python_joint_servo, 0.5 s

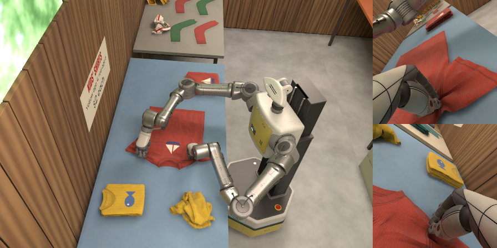R joints 75 43 -62 83 81 -58 4, 776 -95 17, 0 0 -100, 65 76 0, 0, tips 18 49 134, 22 62 135, 9 60 136, -11 55 132. L joints 64 45 -52 125 85 -69 -2, 508 2 16, 1 0 -100, 0 100 0, 0, tips 19 -50 133, 20 -64 134, 3 -52 133, -11 -55 131. Torso joints 502. Base. Camera 946 1076 1590, -22 -63 -74, -96 29 4
right.servo_j([1.308, 0.749, -1.078, 1.444, 1.414, -1.017, 0.070])
right.gripper.move(0.000)
right.move_thumb(0.018, 0.049, 0.134)
right.move_index(0.022, 0.062, 0.135)
right.move_middle(0.009, 0.060, 0.136)
right.move_ring(-0.011, 0.055, 0.132)
left.servo_j([1.111, 0.785, -0.906, 2.187, 1.487, -1.201, -0.043])
left.gripper.move(0.000)
left.move_thumb(0.019, -0.050, 0.133)
left.move_index(0.020, -0.064, 0.134)
left.move_middle(0.003, -0.052, 0.133)
left.move_ring(-0.011, -0.055, 0.131)
torso.move(0.502)
base.move(0.000, 0.000, 0.000)

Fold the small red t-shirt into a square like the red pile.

right.servo_j([1.347, 0.749, -1.051, 1.420, 1.475, -1.069, 0.017])
right.move_thumb(0.024, 0.093, 0.106)
right.move_index(0.021, 0.039, 0.124)
right.move_middle(0.006, 0.043, 0.127)
right.move_ring(-0.011, 0.056, 0.132)
left.servo_j([1.159, 0.794, -0.867, 2.172, 1.569, -1.229, -0.050])
left.move_thumb(0.024, -0.091, 0.106)
left.move_index(0.022, -0.041, 0.124)
left.move_middle(0.005, -0.043, 0.128)
left.move_ring(-0.011, -0.057, 0.131)
